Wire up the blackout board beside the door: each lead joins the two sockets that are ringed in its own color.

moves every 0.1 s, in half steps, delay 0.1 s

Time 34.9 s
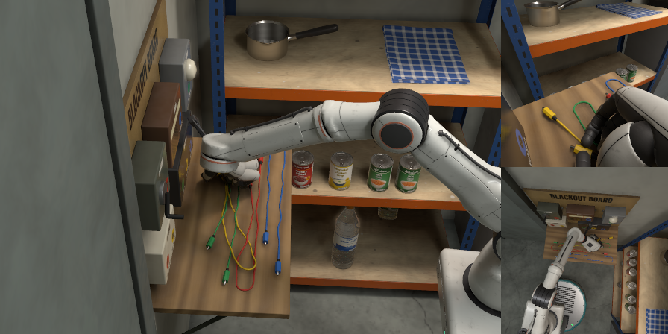C540 R479788579456584532575514564000t525550654i526579656m509561597r486557586l470557577e574689504

Ri501495498m500500496r500501496l500501497
Rm500501496r500501496l500501497
R502498498
R504492494m500502498r499502498l500501498
R508484488500498500500m500502498
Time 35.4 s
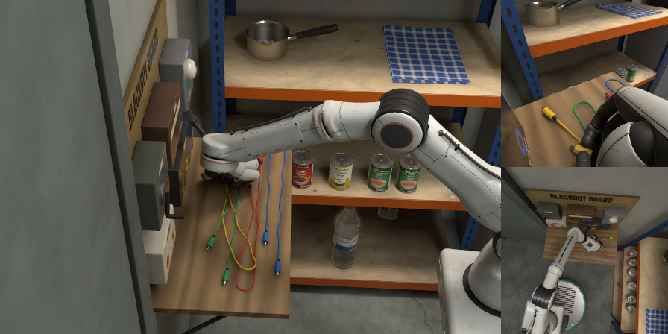C540 R479788578456584532575515564000t524551654i526579656m509562591r486558581l469559573e574689504

R515470476502488500500t500503499i500497499m500501499r499502499
R517462461502476500500m500500502r500501501l501499502
R514462440502470500500m500499503r500500503l501499503
R508466424504470500500i501496498
R503472414506472500500t501504498r500500501l501500500
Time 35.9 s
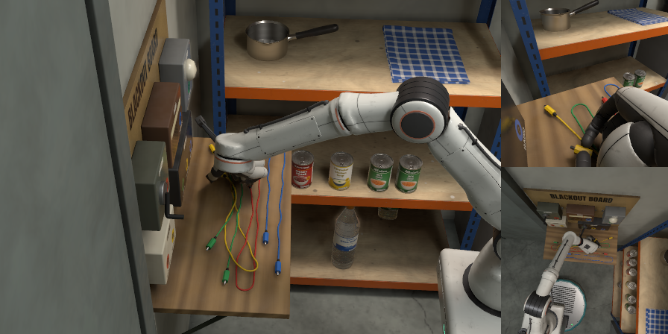C540 R482780567451583526563513577000t524551655i526580657m509563592r486560582l469558574e585676497

R499476408506474498500t501505498i501495498m500501499r500501498
R497480408506476496500t501506498m500501498r500501497l500501498
R493480406506476496500i501494497m500501498
R489484408508476496500
R485486405508476496500t501506497m500500499
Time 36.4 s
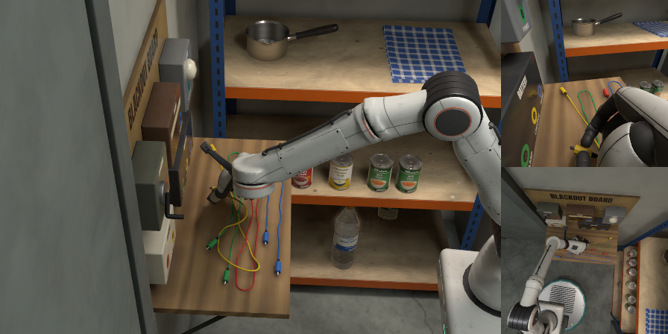C540 R480774539447583519540505591000t524551655i526579657m509564590r486561580l469559573e592669487

R483488405508478496500
R479486407510478494500
R477490409512476492500t501505498r500501499
R475492413512476492500
R476494427512478492500t501506497
